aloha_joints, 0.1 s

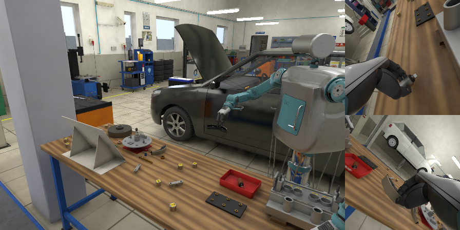R joints 17 58 -32 118 57 -34 -2, 450 -202 208, 27 24 -93, 70 62 36, 1, tips 16 39 124, 24 55 125, 7 55 125. L joints 15 77 -50 67 113 -29 -41, 335 596 50, -20 3 -98, -97 14 20, 19, tips 16 -27 124, 24 -62 125, 6 -62 125. Torso joints 419. Base. Camera 873 1097 715, -8 -95 -31, -100 8 1
[0.260, 1.347, -0.864, 1.175, 1.973, -0.510, -0.715, 0.20, 0.016, -0.027, 0.124, 0.024, -0.062, 0.125, 0.006, -0.062, 0.125, 0.305, 1.006, -0.564, 2.057, 0.996, -0.597, -0.031, 0.01, 0.016, 0.039, 0.124, 0.024, 0.055, 0.125, 0.007, 0.055, 0.125, 0.419, 0.000, 0.000, 0.000]

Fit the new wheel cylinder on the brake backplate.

[0.373, 1.384, -0.906, 1.309, 1.749, -0.550, -0.433, 0.05, 0.016, -0.045, 0.119, 0.023, -0.053, 0.122, 0.006, -0.052, 0.121, 0.304, 1.008, -0.563, 2.058, 0.998, -0.595, -0.031, 0.00, 0.019, 0.058, 0.117, 0.022, 0.046, 0.121, 0.006, 0.046, 0.120, 0.420, 0.000, 0.000, 0.000]
